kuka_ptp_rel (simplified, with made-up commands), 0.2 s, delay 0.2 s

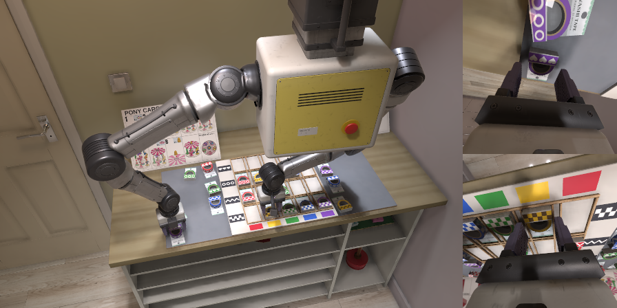R joints 23 2 -108 93 21 -85 -78, 93 93 62, 0 -1 -100, -9 100 -1, 49. L joints -43 70 -34 105 21 -31 67, 54 464 56, 1 -1 -100, 20 -98 1, 60. Torso joints 708. Base. Camera -792 287 1183, 73 -5 -68, -11 -99 -5

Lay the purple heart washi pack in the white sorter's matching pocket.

R: GRIP(58.3)
L: PTP_REL {A1 1.77, A2 -1.68, A3 -1.05, A4 -2.33, A5 0.77, A6 0.44, A7 -1.87}
